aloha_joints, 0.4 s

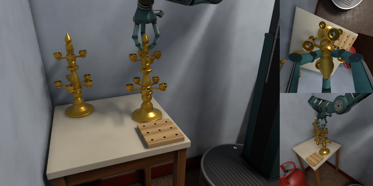R joints -1 48 56 -42 -107 -93, 610 -61 1061, 0 0 -100, 14 99 0, 29, tips 0 -23 151, 20 12 152, -20 11 152. Torso joints 828. Base. Camera 893 815 1252, -25 -88 -41, -96 29 -3
[-0.015, 0.839, 0.984, -0.726, -1.861, -1.619, 0.20, 0.000, -0.023, 0.151, 0.020, 0.012, 0.152, -0.020, 0.011, 0.152, 0.828, 0.000, 0.000, 0.000]

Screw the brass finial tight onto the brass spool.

[0.016, 0.653, 1.357, -0.515, -1.530, -2.374, 0.21, 0.000, -0.024, 0.150, 0.020, 0.011, 0.151, -0.020, 0.012, 0.151, 0.828, 0.000, 0.000, 0.000]
